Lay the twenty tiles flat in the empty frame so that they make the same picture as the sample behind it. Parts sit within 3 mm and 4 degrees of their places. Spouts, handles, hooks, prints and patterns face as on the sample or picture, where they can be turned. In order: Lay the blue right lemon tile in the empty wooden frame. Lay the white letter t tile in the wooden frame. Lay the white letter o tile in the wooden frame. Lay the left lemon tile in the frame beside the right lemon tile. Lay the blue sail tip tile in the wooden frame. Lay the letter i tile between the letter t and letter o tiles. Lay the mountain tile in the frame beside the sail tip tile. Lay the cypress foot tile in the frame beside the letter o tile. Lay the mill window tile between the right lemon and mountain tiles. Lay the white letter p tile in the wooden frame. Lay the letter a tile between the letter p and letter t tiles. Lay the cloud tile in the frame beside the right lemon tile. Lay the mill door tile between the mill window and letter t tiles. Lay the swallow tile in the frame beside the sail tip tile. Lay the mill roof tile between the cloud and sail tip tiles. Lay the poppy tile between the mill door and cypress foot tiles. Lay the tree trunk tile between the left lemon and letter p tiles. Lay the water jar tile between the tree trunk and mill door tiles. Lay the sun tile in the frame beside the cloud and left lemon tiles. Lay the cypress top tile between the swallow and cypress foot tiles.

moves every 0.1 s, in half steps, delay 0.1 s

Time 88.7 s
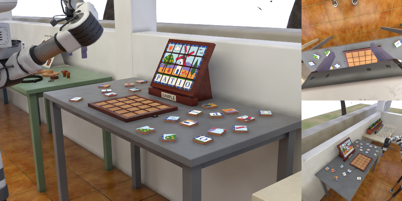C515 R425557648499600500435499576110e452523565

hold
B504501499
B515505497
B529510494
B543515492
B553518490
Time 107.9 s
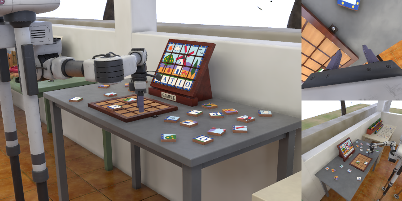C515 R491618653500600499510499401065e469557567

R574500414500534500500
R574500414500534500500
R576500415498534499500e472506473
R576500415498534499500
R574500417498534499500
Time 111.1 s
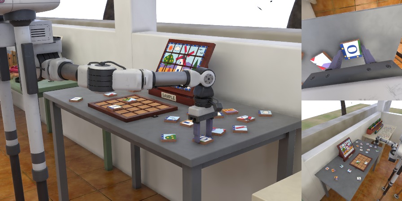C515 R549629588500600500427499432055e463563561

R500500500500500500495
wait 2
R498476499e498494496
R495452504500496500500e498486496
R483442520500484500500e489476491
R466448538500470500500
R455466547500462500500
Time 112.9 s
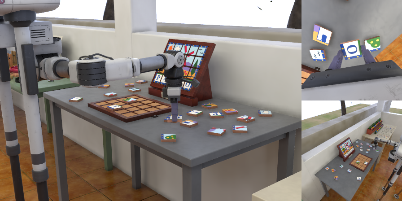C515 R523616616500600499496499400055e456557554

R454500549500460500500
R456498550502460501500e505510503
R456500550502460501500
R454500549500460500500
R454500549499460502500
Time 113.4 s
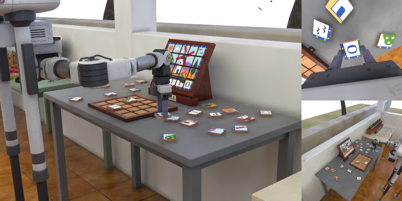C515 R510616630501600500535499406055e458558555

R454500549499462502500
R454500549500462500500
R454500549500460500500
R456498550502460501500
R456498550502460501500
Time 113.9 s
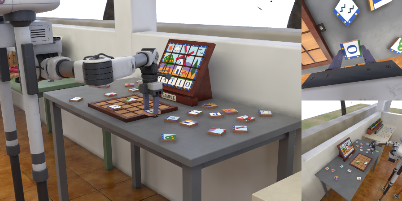C515 R500616641501600499562499422055e461557558

R455500547500460500500
R454500549500460500500
R454500549500460500500
R456500550500460500500
R454502549500460500500e530508535
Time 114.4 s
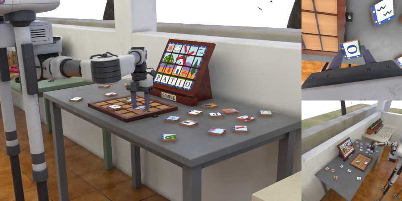C515 R488616653501600500586499448055e466557564

R454506549500460500500
R455510547502462501500
R460518543501466503500
R468520534500466500500
R482514521500450500500
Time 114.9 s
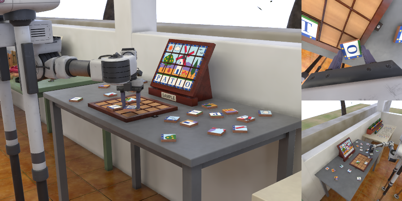C515 R476620666501600500598499482055e475559575

R493506507500430500500
R499500502500416500500
R500500500500416500500e499508497
R500498500500426500500
R501500498500440500500
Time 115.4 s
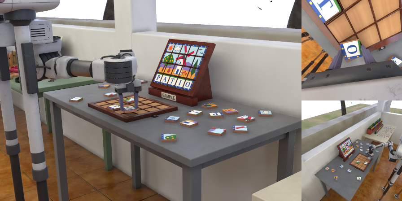C515 R475620667500600501588499547055e475560576

R501500498500464500500
hold
hold
hold
R501510503
R501522503
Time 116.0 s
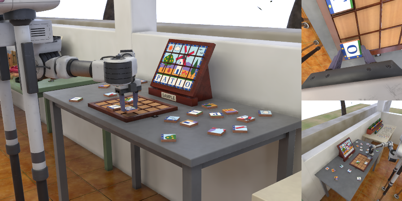C515 R476620667500600501580499560055e475560575

R500524500
R498518499500498500510
R500510500500498500507
hold
hold
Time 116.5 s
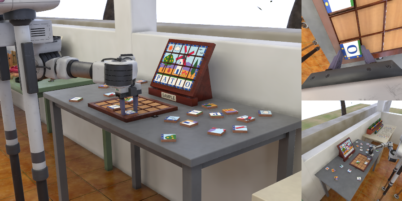C515 R476625667500600501579499561055e475563576

hold
hold
hold
hold
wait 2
R503480492500498500500
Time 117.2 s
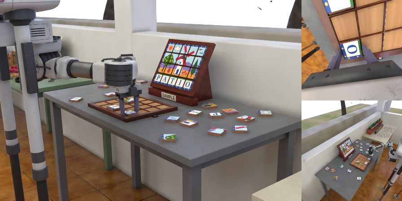C515 R476625667500600501579499561062e475563576

R509462482500494500503
R526460455500484500500
R541474429500474500500
R552488407500468500500
R555494402498466499500e435502430
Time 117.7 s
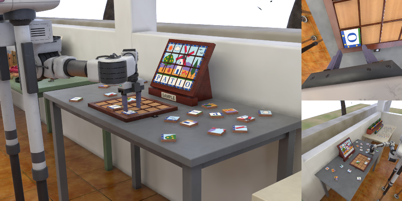C515 R482618656500600501571499571065e466558564

R557498399498464499500
R556500401500464500500
R557500399499464502500
R556500401497464501500
R556500401498464499500
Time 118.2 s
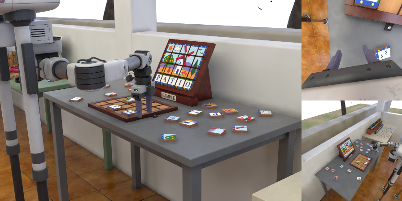C515 R497618631500600501545499589065e451559550

R557500399500464500500
R557502399500462500500
R555504402498462499500
R551514409498466499500
R547522419498470499500
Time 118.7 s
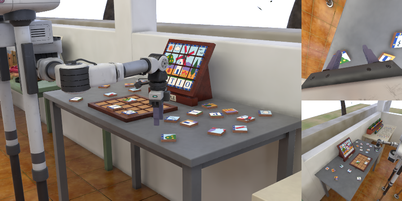C515 R511618606500600501515499599065e443560545

R533530441500478500500
R520532465500488500500
R509522487498494499500
R504508498498498499500
R500500500
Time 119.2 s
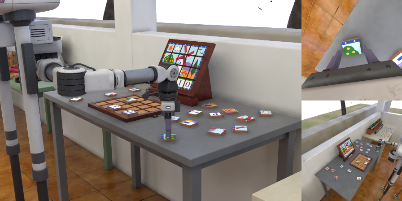C515 R518625595500600501501499600065e442562545

hold
hold
hold
R501510503e500512500
R501520503
R501524503
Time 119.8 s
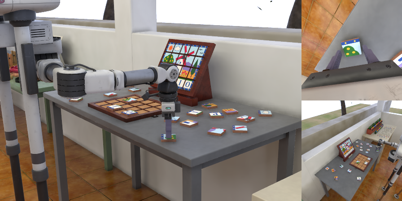C515 R518626595500600500501500600065e442563545

R500516500
hold
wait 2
R500500500500500500486
hold
hold
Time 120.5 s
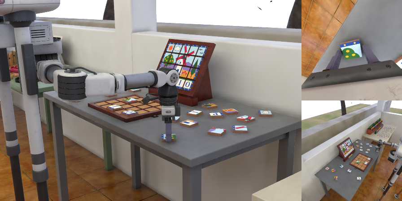C515 R518629595500600500501500600065e442565545

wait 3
R500500500500500500495
hold
hold
R500476500
R498452506
R488440533500506500500
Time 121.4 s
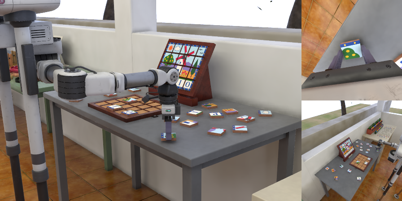C515 R517624596500600500502500600055e442563545

R476446563500512500500
R466464590500516500500
R460480600500518500500
R458492606502518501500
R460496607502520501500
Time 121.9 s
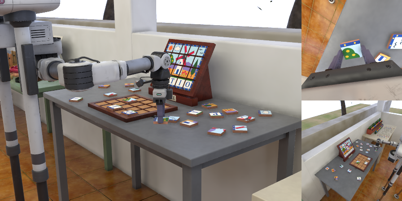C515 R509616617500600500515500599055e449558549

R460500607500520500500
R460500607500520500500e556500543
R458500606500520500500e559504549
R460500607503520499500
R460500607503520499500
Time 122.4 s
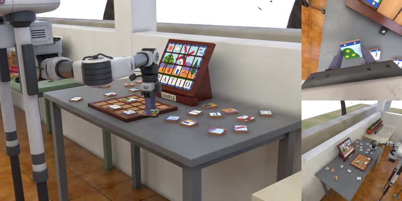C515 R498616644500600500532500595055e463557560

R460498607500520500500
R457498608500520500500
R457498608500520500500
R460500607502520501500
R460500607502520501500
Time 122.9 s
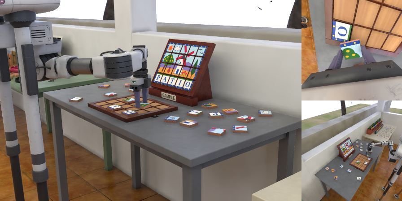C515 R487616672500600500548500588055e478555581

R460500607503520499500
R460498607501520498500
R460498607500520500500e534502610
R460498607500520500500e528508613
R460498607502520501500e519504612
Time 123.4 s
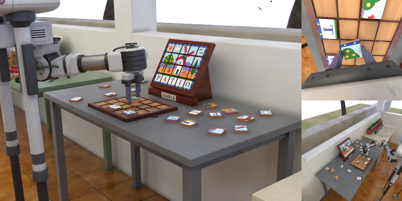C515 R477616699500600500563500577055e488555609

R459498609503518499500
R457500608501518498500
R458500606501520498500
R463506599500520500500
R466512590502516501500
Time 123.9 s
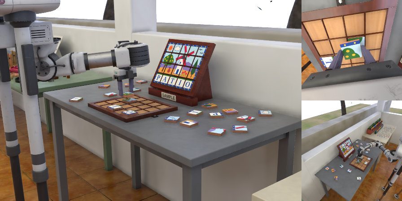C515 R467616724501600500575499567055e489555633

R476518568502512501500
R484520544503508499500
R493514519
hold
R500498500500500500500
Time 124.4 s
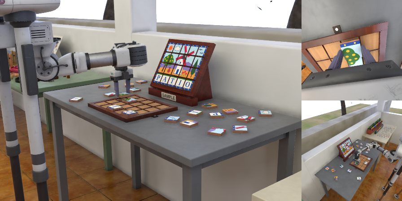C515 R462620736500600501580499560055e486557648

R500498500
R500500500
R500512500
R500522500
R500524500
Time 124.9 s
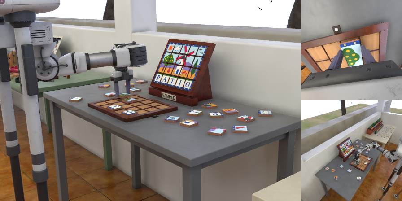C515 R462622736500600501580499560055e486557648

R498518499500500500510
R498510499500500500506
hold
hold
hold
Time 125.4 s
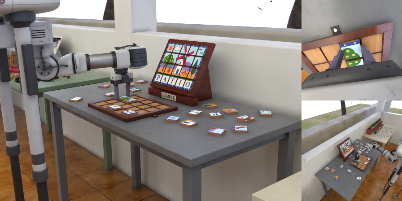C515 R462625736500600501580499560061e486559648

hold
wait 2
R498480506
R492460516500500500504
R476460542500498500500
R464474564
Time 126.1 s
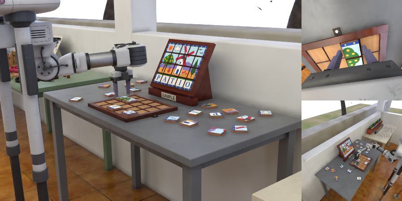C515 R461620739500600501580499561063e486557650

R454488582500498500500
R451494587500498500500
R450500589500496500500
R451506587
R455516581
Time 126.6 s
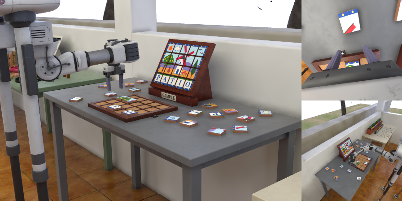C515 R449618759500600500578500563065e477556670

R459524571500498500500
R472530551
R483530530
R494520513
hold
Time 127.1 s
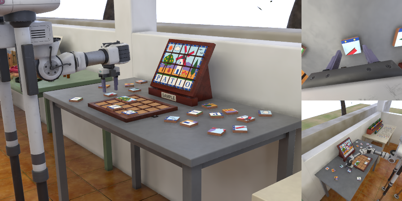C515 R441624773500600500577500563065e465560686

hold
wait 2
R500510500
R500520500
R500522500
R500516500
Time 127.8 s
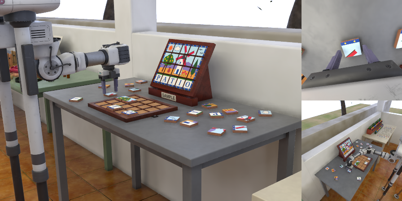C515 R441626773500600500577500563065e465561686

hold
hold
R500500500
R500500500500500500486
hold
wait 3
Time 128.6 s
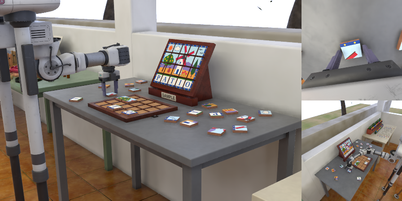C515 R441629773500600500577500563060e465562686

hold
hold
R500500500500500500495
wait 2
R500476500
R503454495500502500500
R521440478501516498500e522478474
R539448458500530500500e535478456
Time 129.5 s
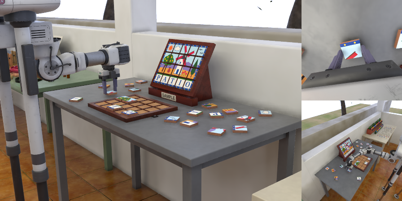C515 R441623772500600500578500562055e467559684

R552464448500538500500e542482446
R552478445500538500500
R550490444500538500500
R552496445500538500500
R553500444499538502500
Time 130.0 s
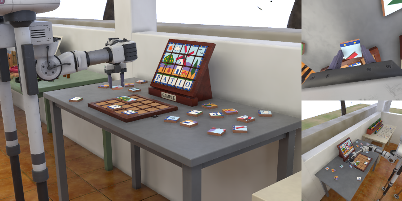C515 R454616759501600501594499534055e477556669

R552500445499538502500
R552498445500538500500
R552498445500540500500
R552500445498540499500
R552500445498538499500
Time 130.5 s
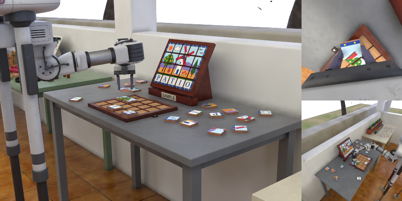C515 R467616745500600501600500500055e484555654

R552500445500538500500
R552500445500538500500
R552500445500538500500
R552498445500538500500
R552498445500538500500
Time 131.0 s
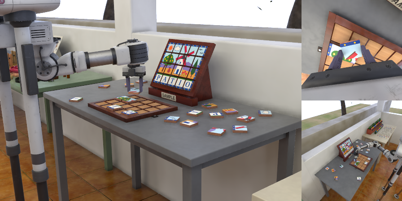C515 R479616733501600500595499470055e487554642

R552498445500538500500
R552500445498538499500
R552502445500540500500
R552504445500540500500
R551508447500538500500
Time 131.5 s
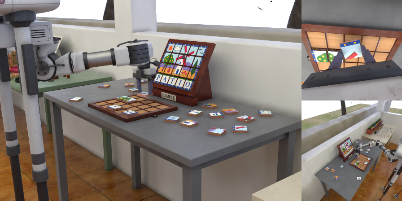C515 R494616718501600500577499436055e489553625

R545516453500532500500
R535522461500526500500
R520518477500516500500
hold
R502500501
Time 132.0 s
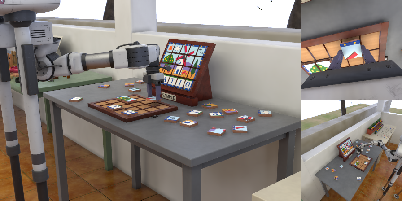C515 R503620708501600500561500420055e489554618

hold
R500500500
R499512502e502514501
R499522502
R499524502
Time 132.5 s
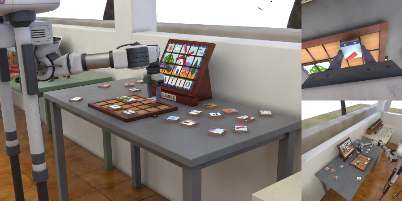C515 R503622708501600500561500421055e489556619

R500520500500500500510
R500510500500502500506
hold
hold
hold
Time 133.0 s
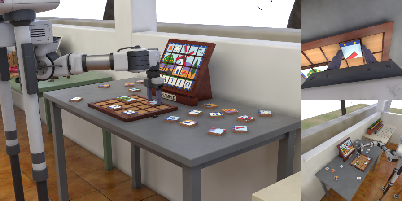C515 R503625709501600500560500420061e489558619

hold
R506480494500498500500
R518462487500496500504
R541460469500492500500
R563474453500488500500
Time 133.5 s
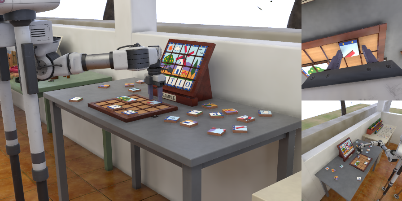C515 R507620706501600500563500422061e489555617

R580488437500484500500
R587494435500484500500
R588498433500484500500
R588500433500482500500
R588502433498482499500
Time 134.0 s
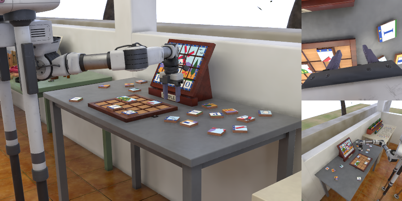C515 R529618690500600500573500432065e488555608

R587504435498484499500
R581514440500484500500
R572524446500486500500
R551532461500490500500
R530530479
